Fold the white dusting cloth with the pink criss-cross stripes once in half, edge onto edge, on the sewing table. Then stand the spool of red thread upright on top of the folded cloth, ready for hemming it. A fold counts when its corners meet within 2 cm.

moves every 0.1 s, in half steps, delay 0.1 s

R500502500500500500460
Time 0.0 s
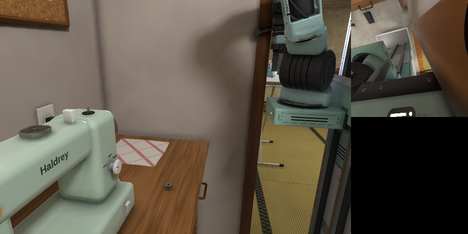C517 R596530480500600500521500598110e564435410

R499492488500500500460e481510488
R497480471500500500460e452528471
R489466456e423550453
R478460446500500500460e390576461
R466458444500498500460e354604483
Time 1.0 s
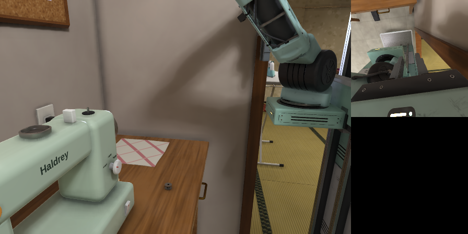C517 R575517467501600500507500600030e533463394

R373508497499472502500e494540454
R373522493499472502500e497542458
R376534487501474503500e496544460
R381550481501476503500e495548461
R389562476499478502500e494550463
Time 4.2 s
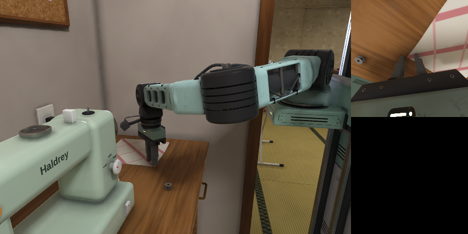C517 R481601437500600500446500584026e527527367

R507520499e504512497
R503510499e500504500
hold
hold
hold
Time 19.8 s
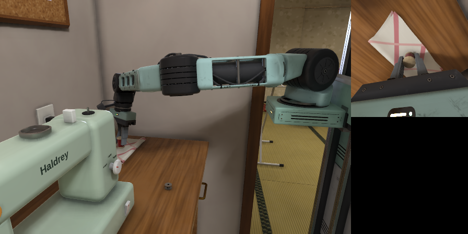C517 R447597470490599489426500568029e504524410

R503510499
R501506498
hold
R500502500
hold
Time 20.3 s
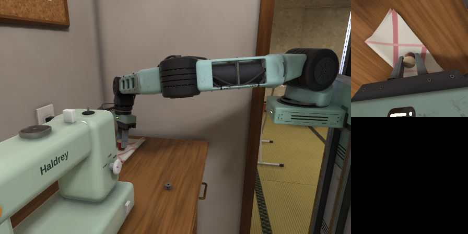C517 R447600470490599489426500568029e504525411

hold
R500500500500500500516
hold
hold
hold
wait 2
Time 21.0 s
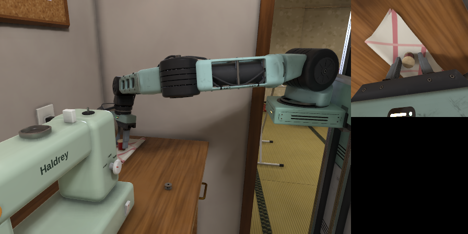C517 R447600470490599489427500568045e504525411

R503498499
R503482499e500498496
R502460501
R504436502
R504416505
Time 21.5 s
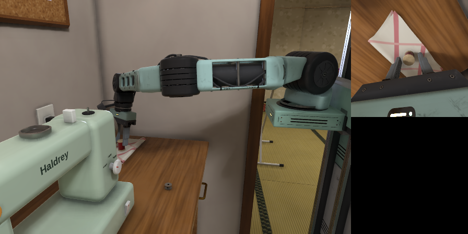C517 R447595470490599489427500568045e504525410

R505414503e502454496
R505418503e504456497
R504428502e504464497
R503442504
R502462501
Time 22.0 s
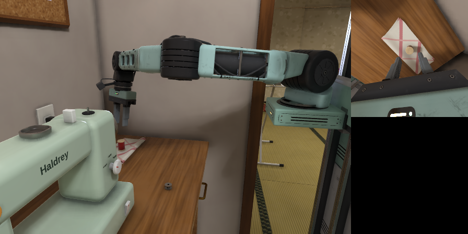C517 R448576471490599489427500568045e505514409

hold
hold
hold
hold
hold
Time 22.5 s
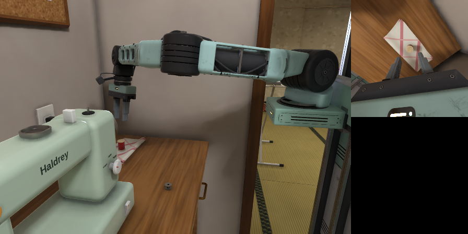C517 R448572471490599489426500568045e505511410

hold
hold
hold
hold
hold
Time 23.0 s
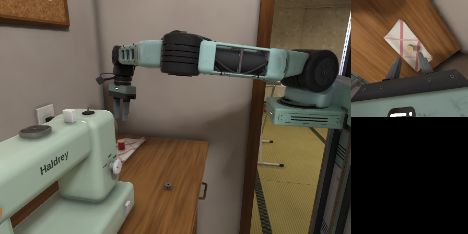C517 R448572471490599489426500568045e505511410

done
